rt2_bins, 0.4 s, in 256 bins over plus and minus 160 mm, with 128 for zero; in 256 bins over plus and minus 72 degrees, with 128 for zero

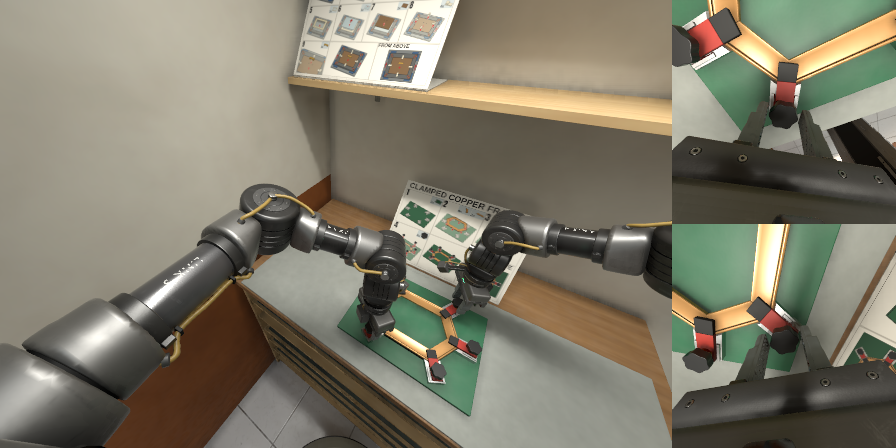R 531 -324 68, 0 0 -100, 100 -4 0, 41. L 430 -60 69, 0 0 -100, -91 -41 1, 41. Base. Camera 135 8 690, 76 8 -65, 10 -99 0

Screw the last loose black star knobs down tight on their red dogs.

0 128 128 128 128 128 219 160 128 128 128 128 127 218 160 128 128 128
